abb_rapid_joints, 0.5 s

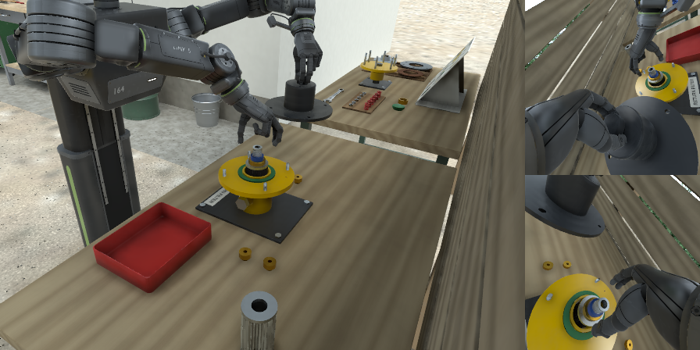R joints 111 27 -112 111 68 -51 66, 508 5 196, 0 0 -100, 86 50 0, 68, tips 13 -1 105, 20 79 105, 5 80 105, -8 34 55, -18 33 50. L joints 123 64 -112 109 107 -57 -3, 507 226 291, 0 0 -100, -71 70 0, 27, tips 13 -19 104, 20 -58 105, 6 -58 105, -8 -35 47, -18 -35 43. Torso joints 756. Base. Camera 906 -682 572, -42 75 -51, 86 51 4
T_ROB_R: MoveAbsJ [110.6,26.6,-112.3,110.7,68.1,-51.2,65.5], vmax, fine, tool0;
T_ROB_R: g_MoveTo 68.0;
T_ROB_R: Set_thumb [12.5,-1.0,104.7];
T_ROB_R: Set_index [19.6,79.2,105.3];
T_ROB_R: Set_middle [5.5,79.9,105.1];
T_ROB_R: Set_ring [-8.3,34.0,55.1];
T_ROB_R: Set_little [-17.9,32.7,49.6];
T_ROB_L: MoveAbsJ [123.1,64.3,-111.8,108.5,107.4,-56.5,-3.3], vmax, fine, tool0;
T_ROB_L: g_MoveTo 26.8;
T_ROB_L: Set_thumb [12.7,-18.9,104.4];
T_ROB_L: Set_index [19.9,-58.3,105.1];
T_ROB_L: Set_middle [5.8,-58.2,105.4];
T_ROB_L: Set_ring [-8.1,-35.2,46.8];
T_ROB_L: Set_little [-18.4,-35.1,42.8];
Set_torso [756.4];
Set_base [0.0,0.0,0.0];

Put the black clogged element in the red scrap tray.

T_ROB_R: MoveAbsJ [110.7,27.0,-112.3,111.1,68.0,-51.2,65.6], vmax, fine, tool0;
T_ROB_R: Set_thumb [12.4,-1.1,104.7];
T_ROB_R: Set_index [19.7,78.7,106.2];
T_ROB_R: Set_ring [-8.3,33.9,55.3];
T_ROB_R: Set_little [-17.3,32.9,49.6];
T_ROB_L: MoveAbsJ [123.4,64.0,-111.6,108.8,107.4,-56.7,-2.7], vmax, fine, tool0;
T_ROB_L: g_MoveTo 12.0;
T_ROB_L: Set_thumb [14.1,-36.0,99.4];
T_ROB_L: Set_index [18.8,-50.9,103.2];
T_ROB_L: Set_middle [5.0,-50.0,102.3];
T_ROB_L: Set_ring [-8.2,-34.5,47.3];
T_ROB_L: Set_little [-18.1,-35.1,42.7];
Set_base [0.1,0.0,0.0];
